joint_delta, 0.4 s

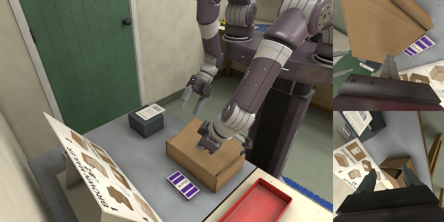R joints -6 35 48 119 1 -66 -68, 401 -153 132, 69 7 -72, -70 30 -64, 70. L joints -6 68 1 79 -132 -45 78, 531 22 130, -6 -52 -85, 93 28 -24, 0. Torso joints 838. Base. Camera 960 357 643, -54 -62 -57, -75 67 -3

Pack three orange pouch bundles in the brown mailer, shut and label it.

R853574563405156378256486 L455369586680652589350500 B500500500
